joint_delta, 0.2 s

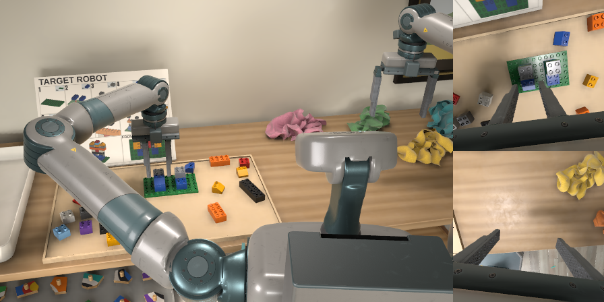R joints 134 29 -121 71 -53 97 -146, 654 -259 260, 0 0 -100, 0 -100 0, 128. L joints 124 56 -119 97 108 -88 47, 593 412 75, 0 0 -100, 20 -98 0, 46. Torso joints 447. Base. Camera -571 167 859, 85 3 -52, 5 -100 1

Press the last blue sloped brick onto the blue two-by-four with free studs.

R499500500499500500499500 L494478524467510479344500 B500500500
